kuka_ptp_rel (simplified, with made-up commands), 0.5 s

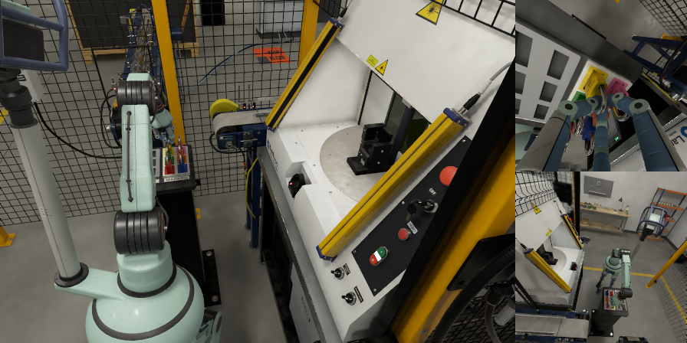R joints -23 36 72 -16 67 95, 547 181 79, 2 -19 -98, 40 -90 18, 1, tips 0 -5 146, 8 6 145, -9 6 145. Torso joints 235. Base. Camera -564 -414 929, 75 14 -64, 20 -98 2

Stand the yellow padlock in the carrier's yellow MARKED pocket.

PTP_REL {A1 -1.93, A2 -1.04, A3 3.04, A4 -4.89, A5 -2.46, A6 5.18}
GRIP(0.0)
